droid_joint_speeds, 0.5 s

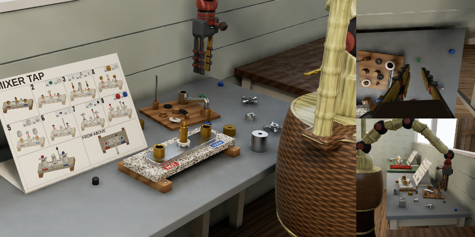R joints 7 42 23 64 0 51 -18, 742 -90 127, -2 0 -100, 18 -98 0, 34. Torso joints 290. Base. Camera -808 1242 810, 72 -57 -40, -60 -80 4

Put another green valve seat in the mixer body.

[0.02, 0.19, 0.03, -0.10, 0.00, -0.13, -0.01, 0.74, 0.000, 0.000, 0.000, 0.000]
